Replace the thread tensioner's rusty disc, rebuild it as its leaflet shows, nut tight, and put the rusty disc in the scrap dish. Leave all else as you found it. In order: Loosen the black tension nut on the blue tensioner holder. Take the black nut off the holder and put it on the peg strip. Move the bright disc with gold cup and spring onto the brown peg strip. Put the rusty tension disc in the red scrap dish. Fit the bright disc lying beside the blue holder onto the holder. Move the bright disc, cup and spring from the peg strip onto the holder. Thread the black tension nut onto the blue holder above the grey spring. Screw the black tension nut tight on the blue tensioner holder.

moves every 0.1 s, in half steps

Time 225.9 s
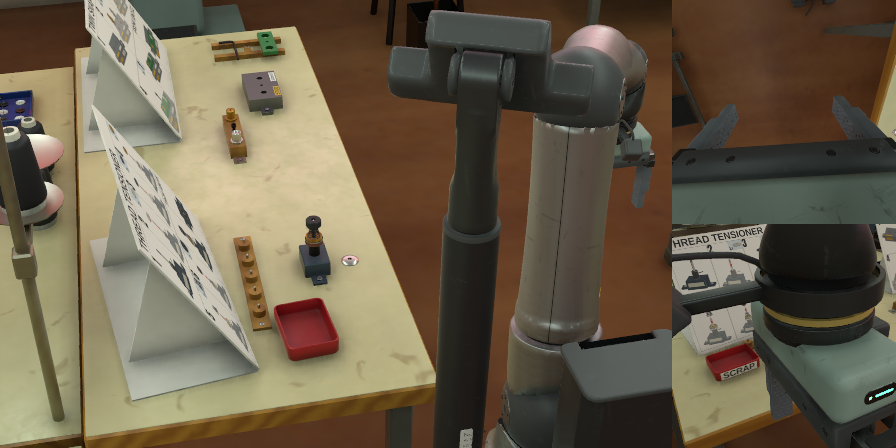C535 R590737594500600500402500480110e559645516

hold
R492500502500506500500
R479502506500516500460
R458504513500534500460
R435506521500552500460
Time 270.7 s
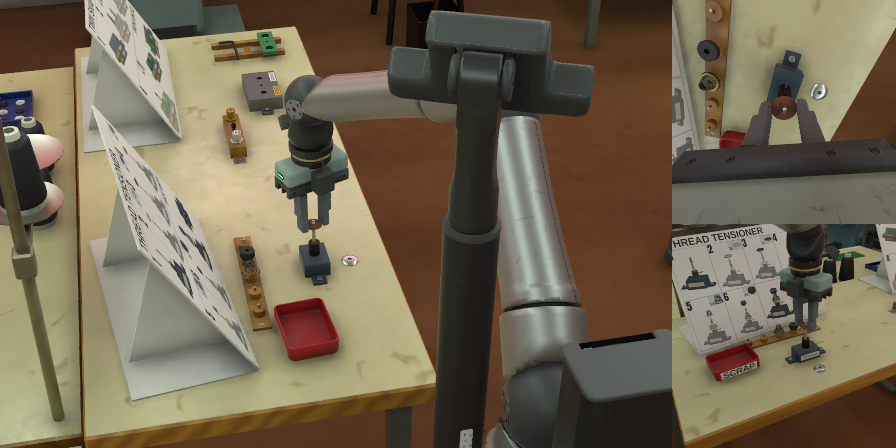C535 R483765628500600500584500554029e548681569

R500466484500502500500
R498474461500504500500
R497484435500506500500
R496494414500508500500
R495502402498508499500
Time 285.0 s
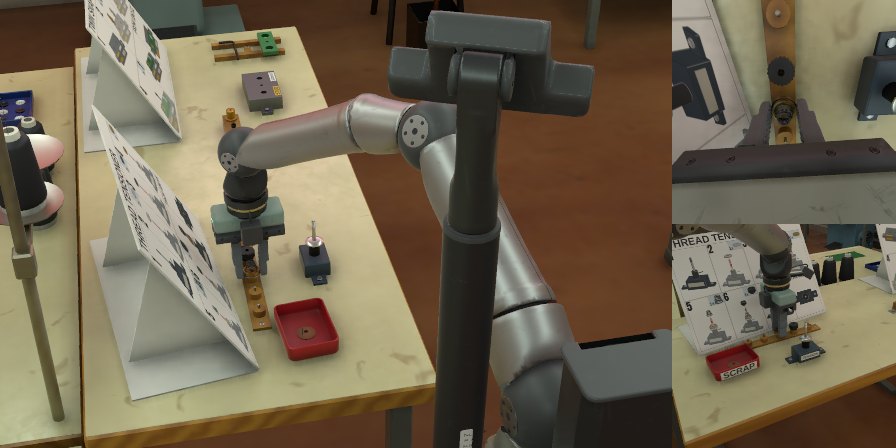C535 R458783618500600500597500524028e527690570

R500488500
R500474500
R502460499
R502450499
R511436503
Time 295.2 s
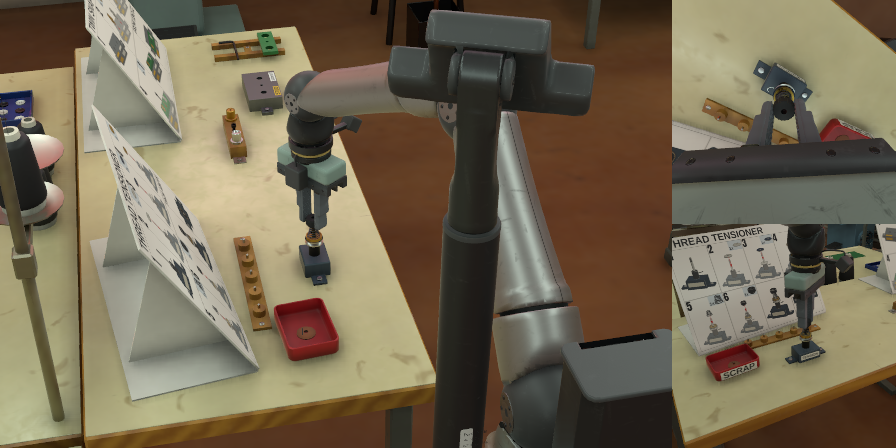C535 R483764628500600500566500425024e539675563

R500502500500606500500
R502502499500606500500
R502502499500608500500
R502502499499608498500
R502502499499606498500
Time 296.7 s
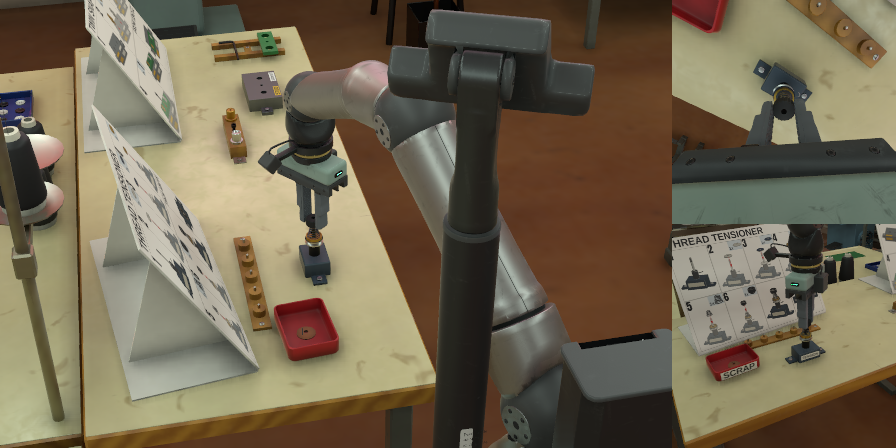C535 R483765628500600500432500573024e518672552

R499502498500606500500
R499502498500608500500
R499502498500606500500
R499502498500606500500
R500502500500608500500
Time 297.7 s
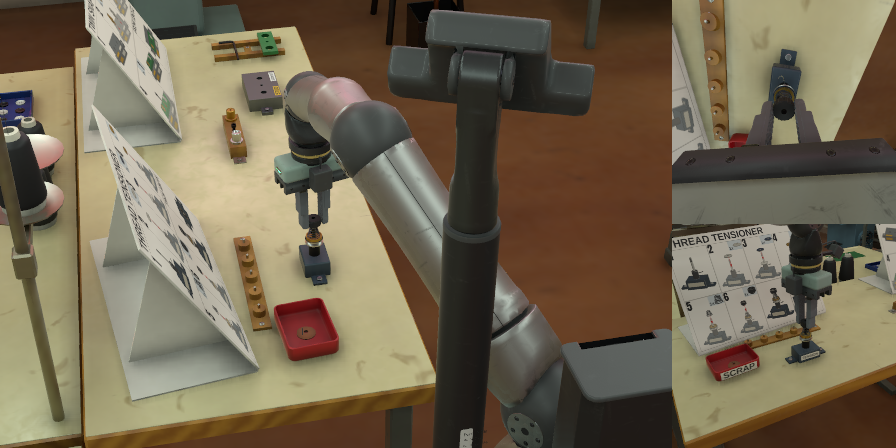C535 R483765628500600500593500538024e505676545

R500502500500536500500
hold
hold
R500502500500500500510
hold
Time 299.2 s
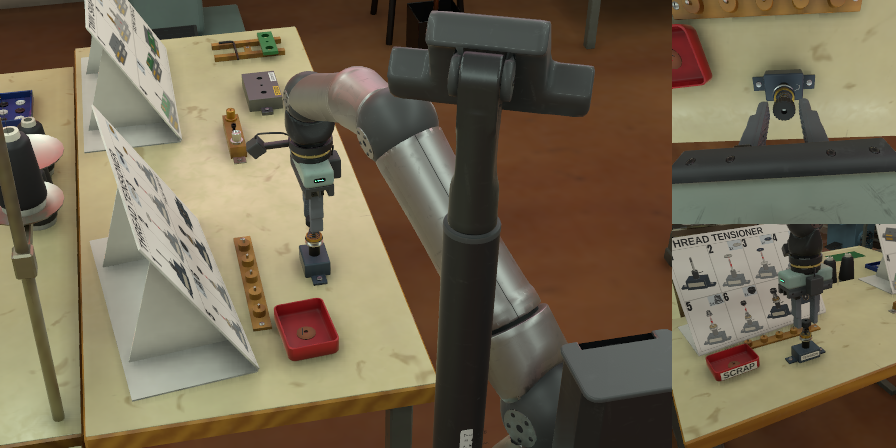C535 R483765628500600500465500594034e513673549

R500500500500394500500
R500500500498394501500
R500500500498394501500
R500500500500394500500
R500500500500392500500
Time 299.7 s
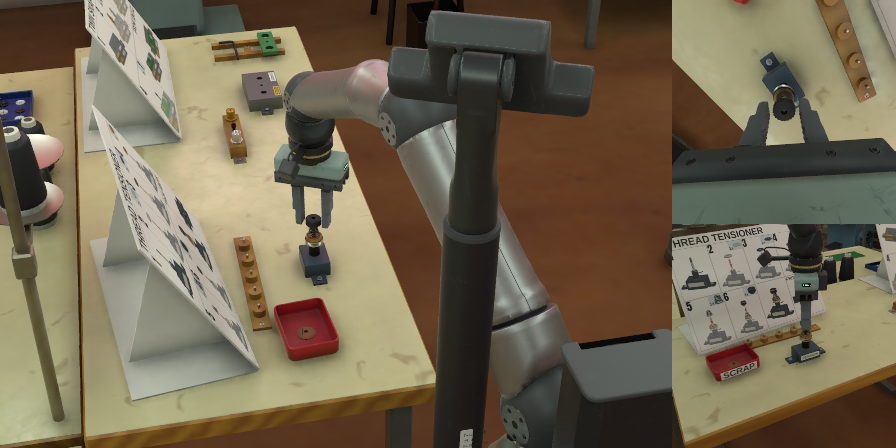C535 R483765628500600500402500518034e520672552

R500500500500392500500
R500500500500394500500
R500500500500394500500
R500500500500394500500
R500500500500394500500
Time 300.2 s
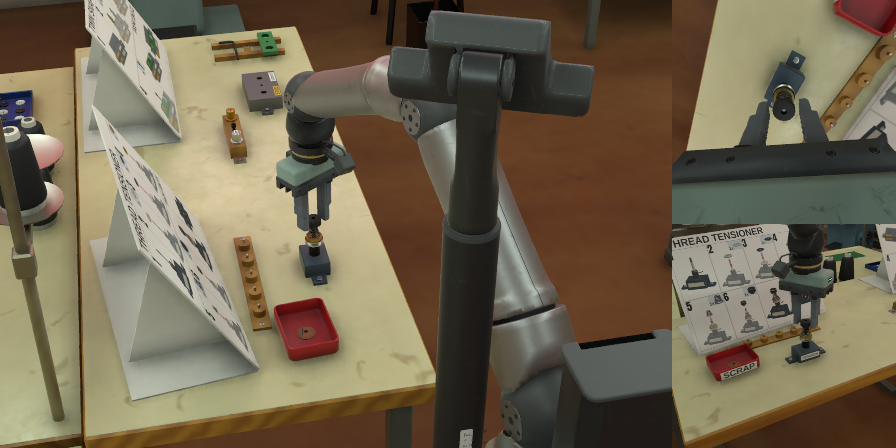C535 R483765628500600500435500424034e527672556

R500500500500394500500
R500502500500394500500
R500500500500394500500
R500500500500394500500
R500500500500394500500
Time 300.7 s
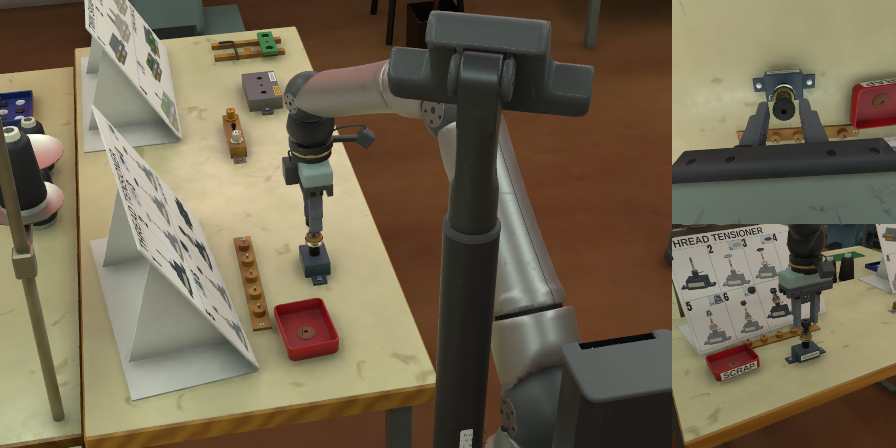C535 R483765628500600500531500405034e534673560

R500500500500394500500
R500500500500392500500
R500500500500394500500
R500500500500394500500
R500502500500394500500
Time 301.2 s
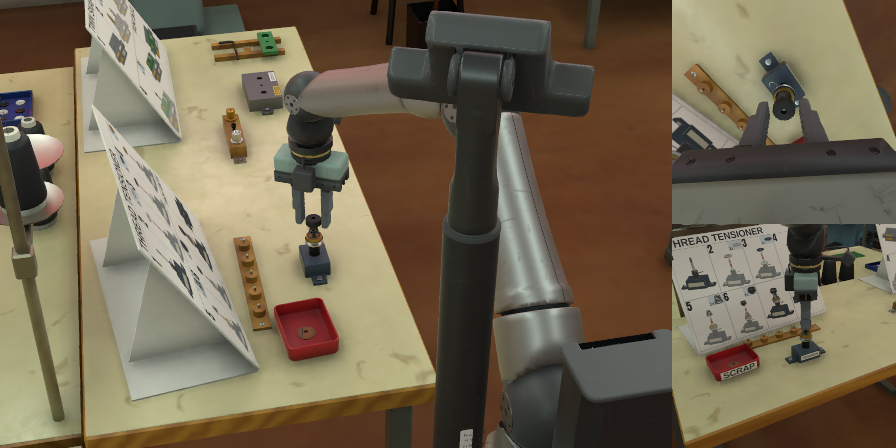C535 R483765628500600500598500479034e540676564

R500500500500394500500
R500500500500394500500
R500500500500394500500
R500500500500426500500
R500502500500470500500
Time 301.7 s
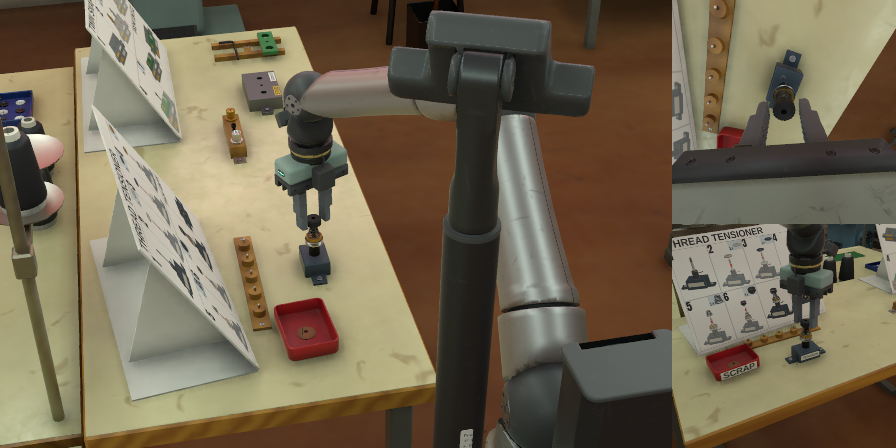C535 R483765628500600500581500559034e546679568

hold
hold
R500498500500502500466
hold
hold
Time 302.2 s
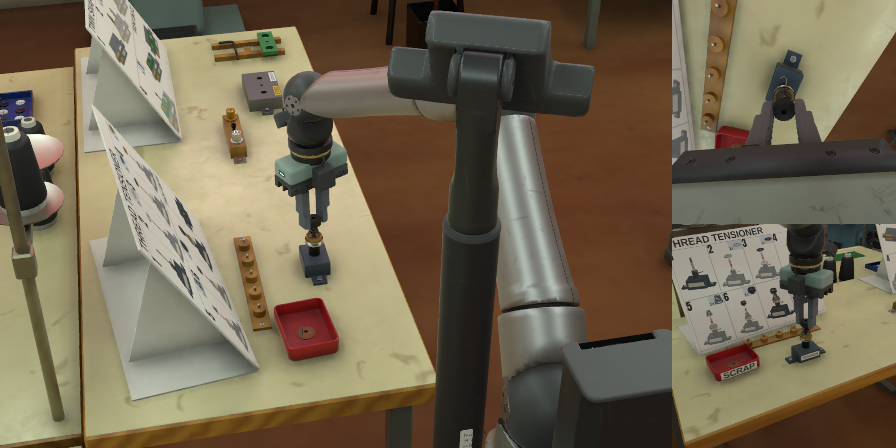C535 R483765628500600500580500559023e546680568

hold
hold
R500500500500532500500
R500500500500578500500
R499500498500602500500
R499500498500606500500
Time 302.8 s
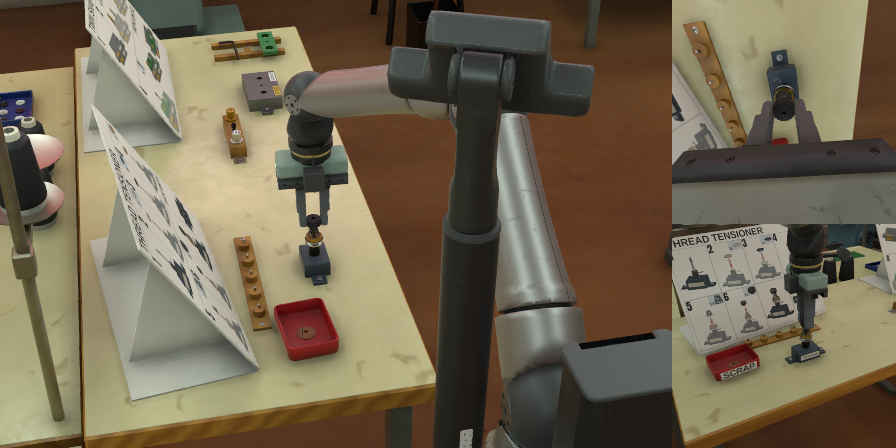C535 R483765628500600500600500503023e543678566

R500500500500606500500
R500500500500606500500
R500500500500606500500
R500500500500606500500
R500500500502606499500
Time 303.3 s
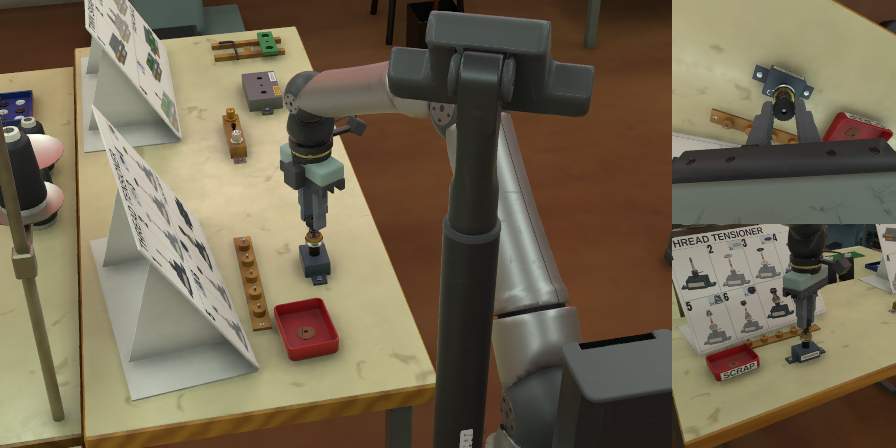C535 R483765628500600500554500416023e536675562

R500500500502606499500
R500500500500606500500
R500500500500606500500
R500500500500606500500
R500500500500608500500
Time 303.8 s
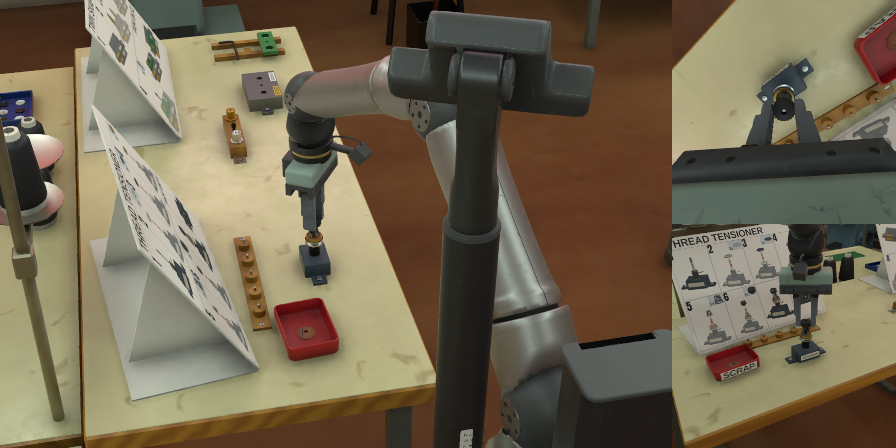C535 R483765628500600500455500410023e530673558

R500500500500608500500
R500500500500606500500
R500500500500606500500
R500500500500606500500
R500500500500606500500
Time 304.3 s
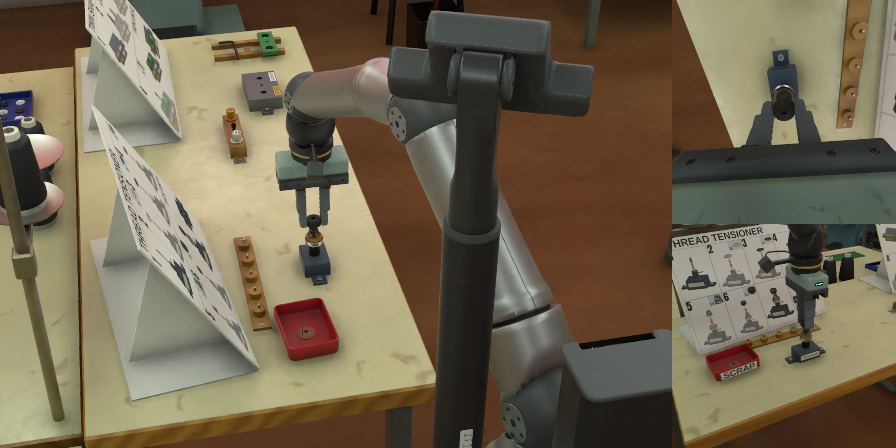C535 R483765628500600500400500493023e523672554

R500500500500606500500
R500500500500606500500
R500500500500608500500
R500500500500608500500
R500500500500606500500
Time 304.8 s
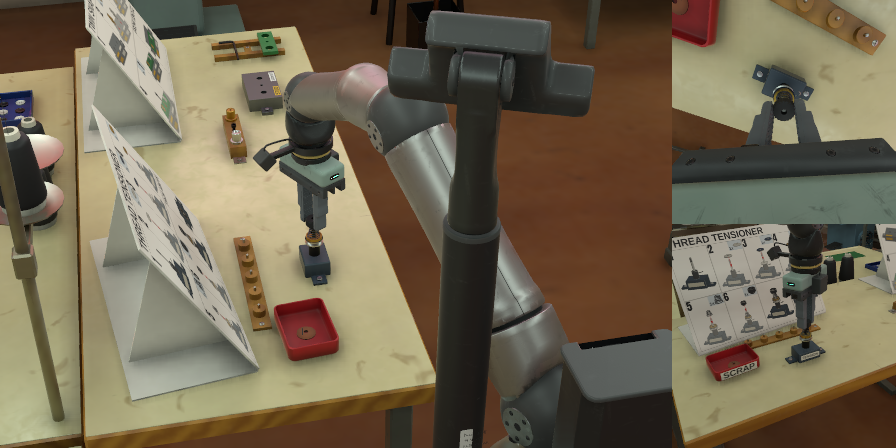C535 R483765628500600500443500582023e516673550

R500500500500606500500
R500500500500606500500
R500500500500606500500
R500500500500608500500
R500500500500606500500
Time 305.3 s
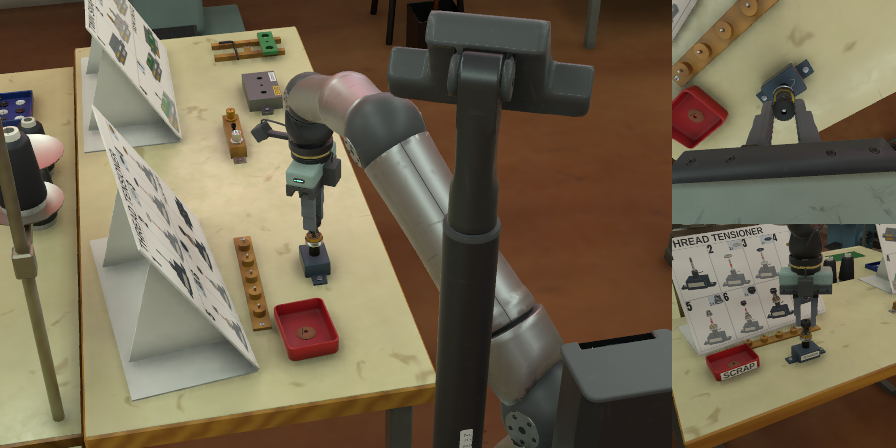C535 R483765628500600500542500591023e509675547

R500500500500606500500
R500500500500608500500e468514488
R500500500500606500500
R500500500500572500500
R500500500500528500500
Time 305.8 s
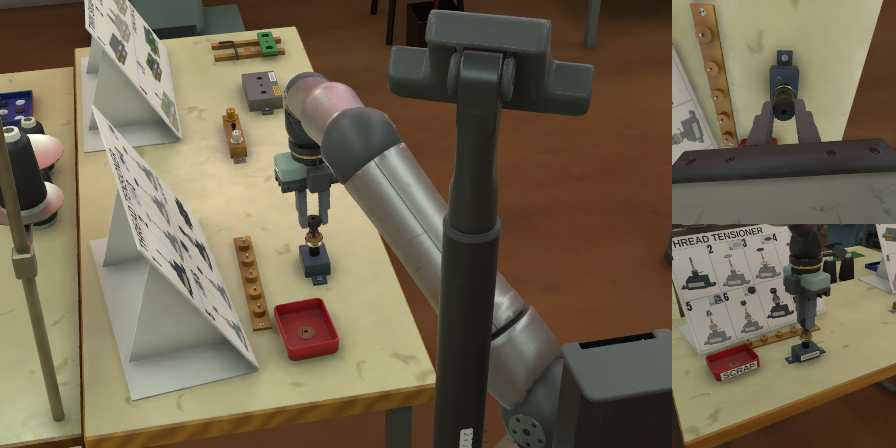C535 R483765628500600500596500529023e502678544

R500500500500506500500
hold
R500500500500500500511
hold
R500500500500498500500
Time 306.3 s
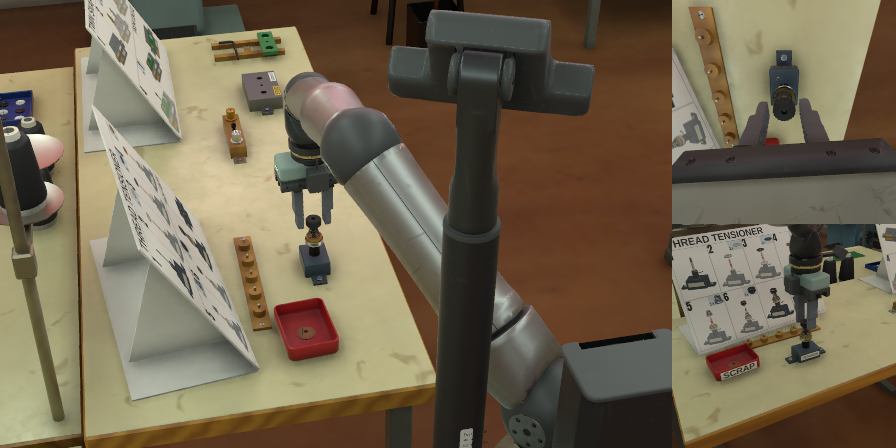C535 R483765628500600500596500528034e502678544

R500500500500466500500
R500500500500424500500
R502500499500400500500
R500500500500394500500
R500500500500394500500
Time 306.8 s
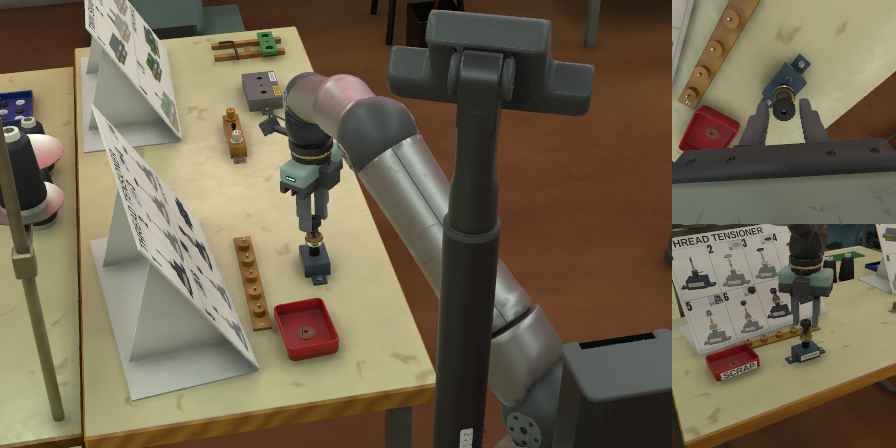C535 R483765628500600500546500589034e507676546

R500498500500392500500
R500500500500392500500
R500500500500394500500
R500500500500394500500
R500500500500394500500
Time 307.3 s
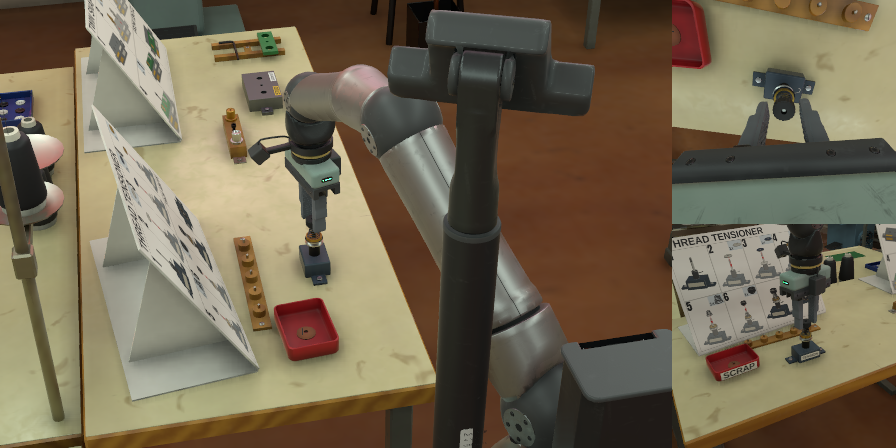C535 R483765628500600500447500585034e514673549

R500500500500394500500
R500500500500394500500
R500500500500392500500
R500500500500394500500
R500500500500394500500
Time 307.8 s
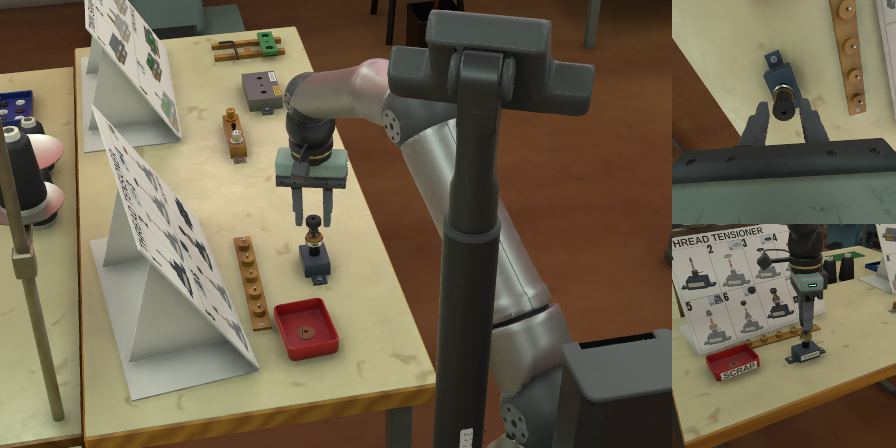C535 R483765628500600500400500497034e521672553

R500500500499394498500
R500500500500394500500
R500500500500392500500
R502500499500394500500
R500500500500394500500
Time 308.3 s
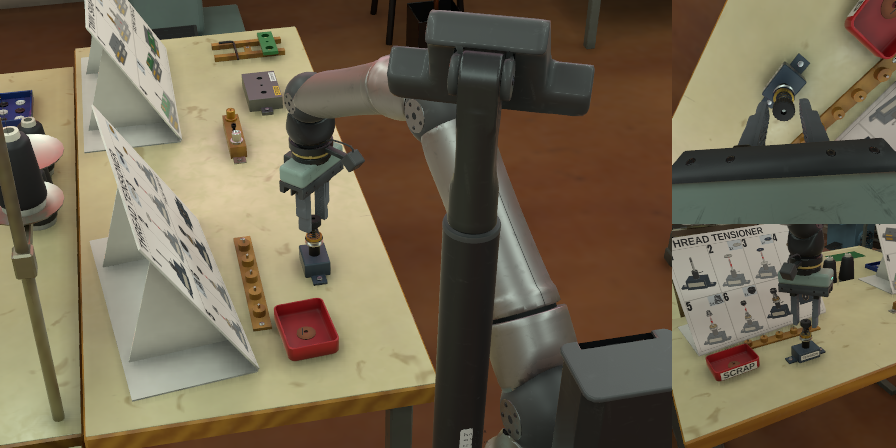C535 R483765628500600500451500413034e528672557

R500500500500394500500
R500500500500394500500
R500500500500394500500
R500500500500394500500
R500502500500392500500
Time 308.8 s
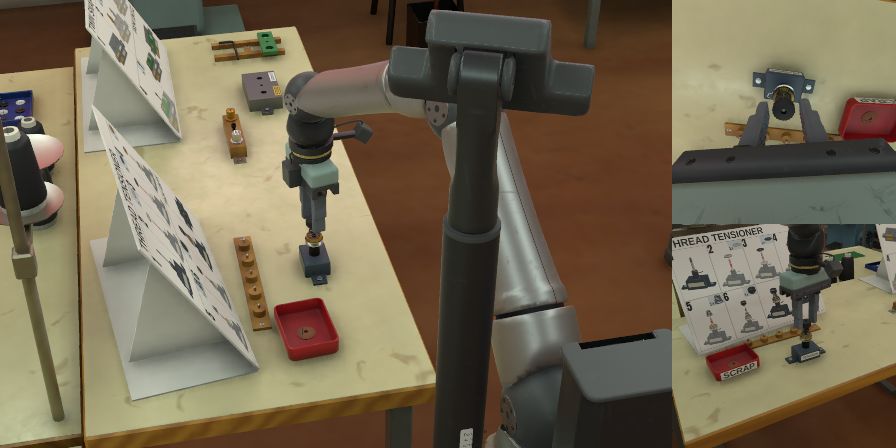C535 R483765628500600500541500409034e535674561

R500500500500392500500
R500500500500394500500
R500500500500394500500
R500500500500394500500
R500500500500394500500
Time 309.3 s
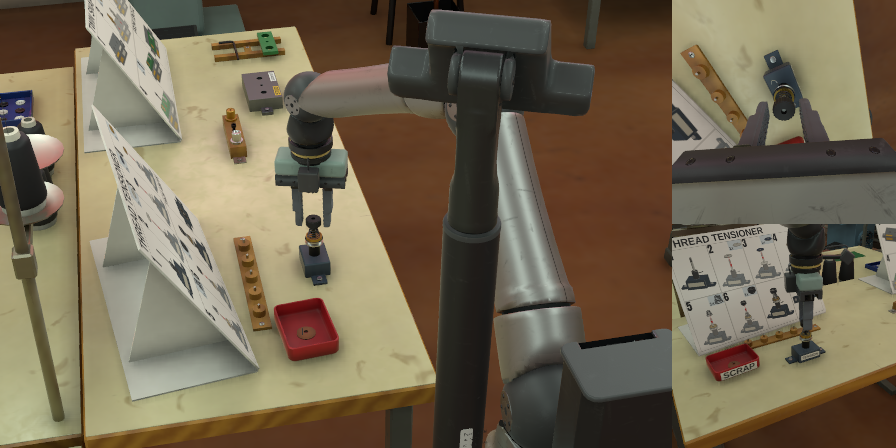C535 R483765628500600500600500499034e541677565

R500502500500394500500
R500502500500396500500
R500500500500426500500
R500500500500470500500
hold
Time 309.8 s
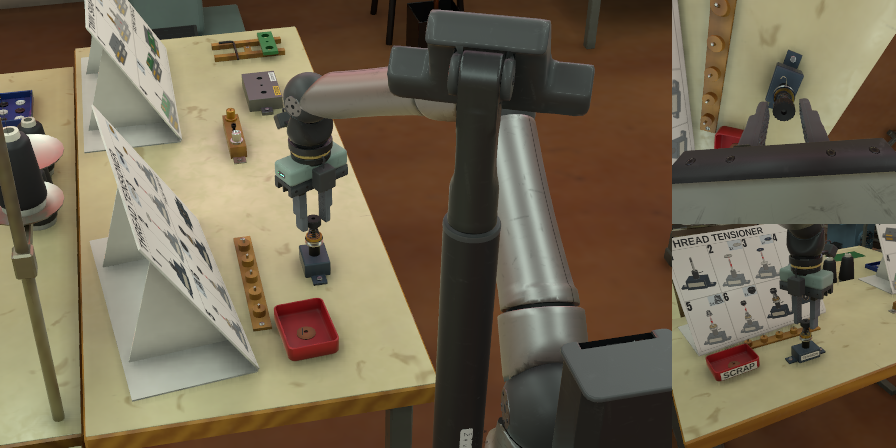C535 R483765628500600500580500560034e546679568

hold
R500500500500500500466
hold
hold
hold
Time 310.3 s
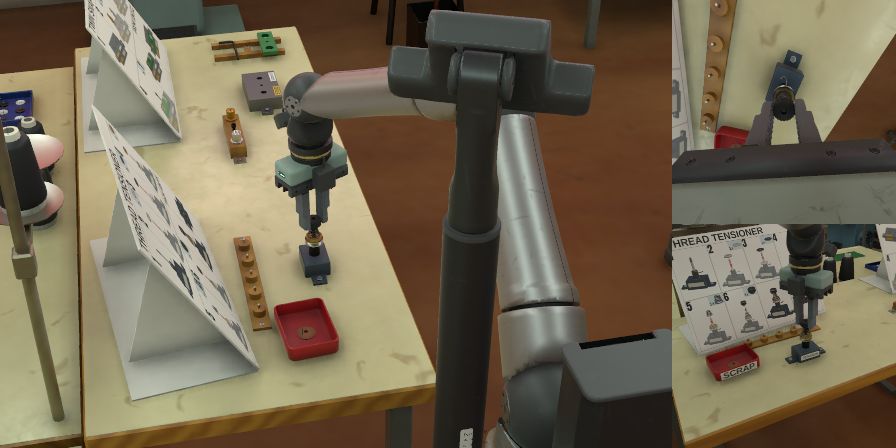C535 R483765628500600500580500560024e546679568

R500500500500514500500
R500500500500556500500
R500500500500592500500
R500500500501604502500
R500500500500606500500
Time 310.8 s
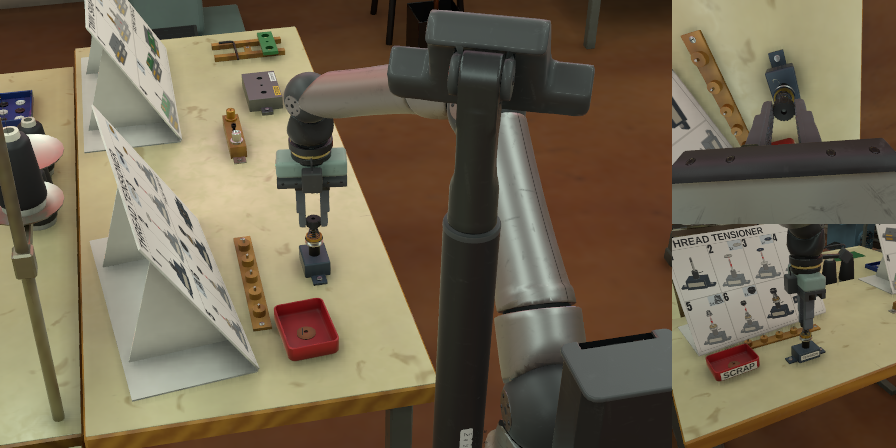C535 R483765628500600500600500494024e542677566

R500500500500608500500
R500500500500608500500
R500500500500606500500
R500500500500606500500
R500500500500606500500
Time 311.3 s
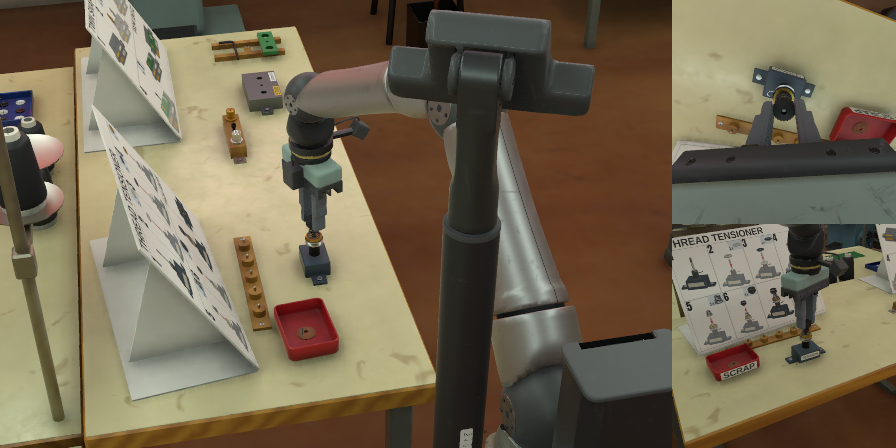C535 R483765628500600500545500411024e536674562

R500500500500606500500
R500500500500606500500
R500500500500606500500
R500500500500606500500
R500500500500608500500
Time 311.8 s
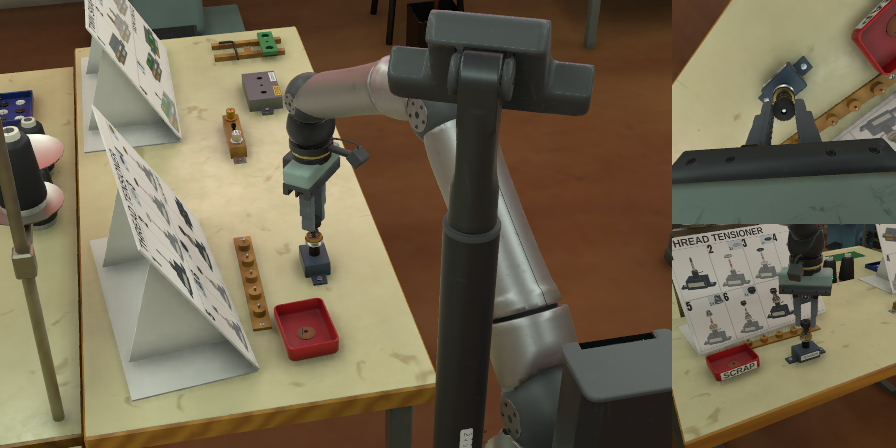C535 R483765628500600500447500416024e529672557

R500500500500608500500
R500500500500606500500
R500500500500606500500
R500500500500606500500
R500500500500606500500
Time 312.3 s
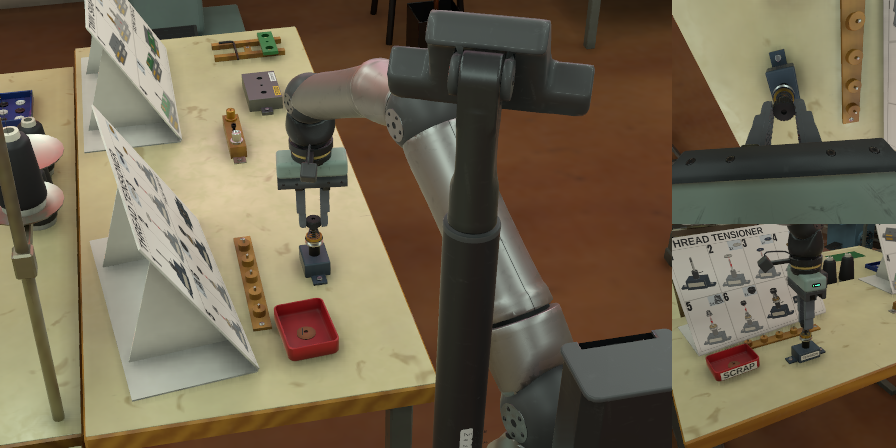C535 R483765628500600500400500503024e522672554

R500500500500606500500
R500500500500606500500
R500500500500608500500
R500500500500608500500
R500500500500606500500
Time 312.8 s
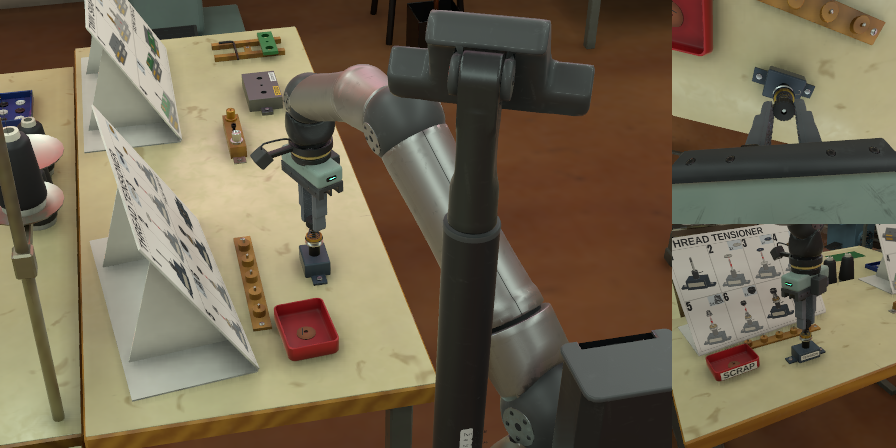C535 R483765628500600500452500588024e515673550

R500500500500606500500
R500500500500606500500
R500500500500606500500
R500500500500606500500
R500500500500606500500
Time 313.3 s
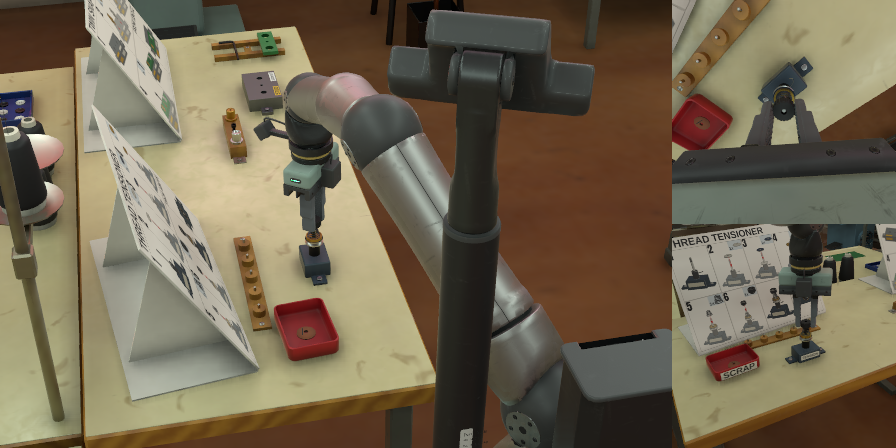C535 R483765628500600500551500586024e508675547

R500500500500606500500
R500500500500606500500
R500500500500594500500
R500498500500552500500
R500498500500516500500
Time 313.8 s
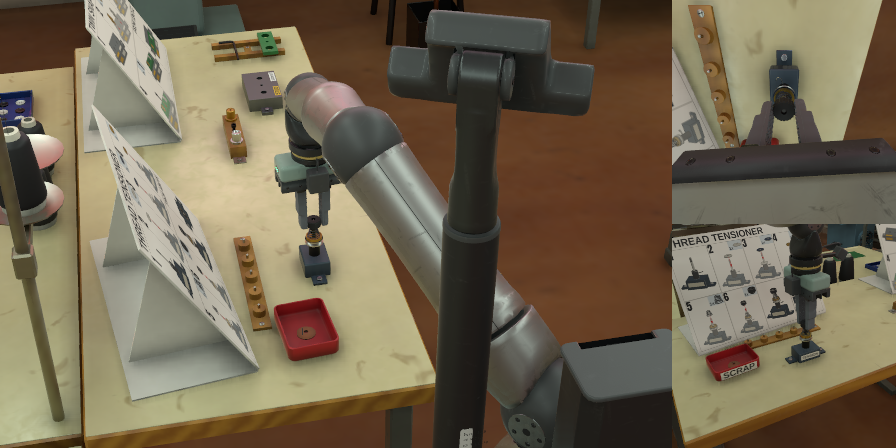C535 R483765628500600500596500529024e502678544

hold
hold
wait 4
R500498500500500500510
hold
hold
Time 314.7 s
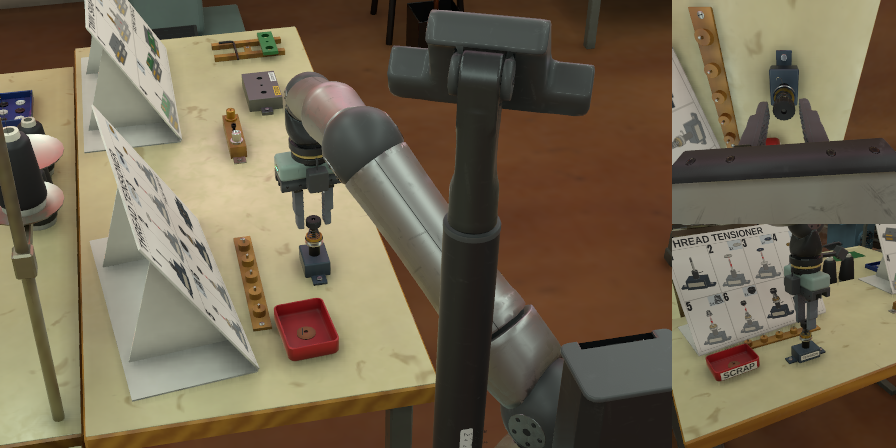C535 R483765628500600500596500528034e502678544

hold
R500500500500486500500
R500500500500444500500
R500500500500408500500
R500500500500396500500
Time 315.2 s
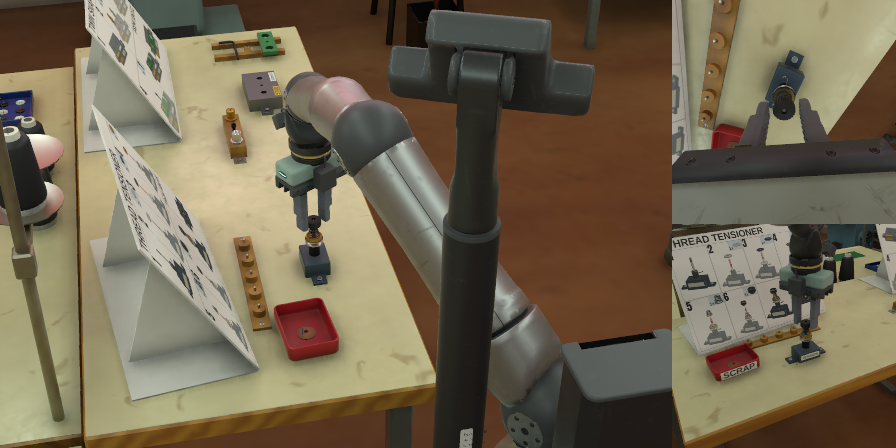C535 R483765628500600500571500571034e505676546

R500500500500394500500
R500500500500394500500
R500500500500394500500e519492508
R500500500500392500500
R500500500500392500500
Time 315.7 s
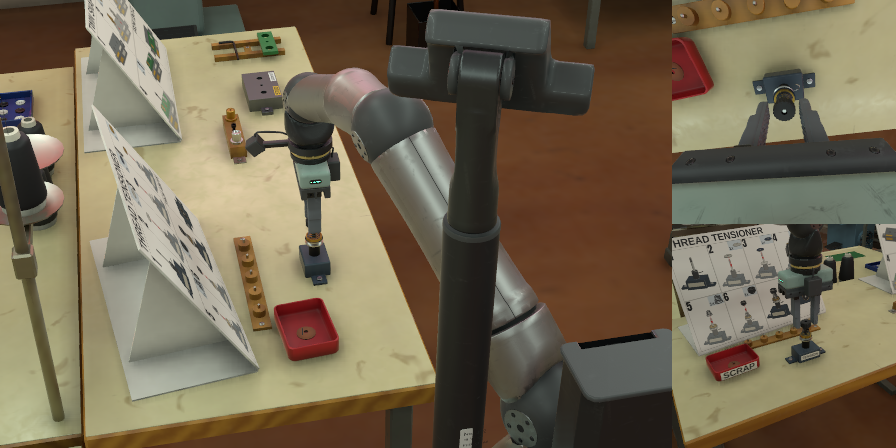C535 R483765628500600500475500597034e511674548

R502500499500394500500
R500500500500394500500
R500500500500394500500
R500500500500394500500
R500500500500394500500
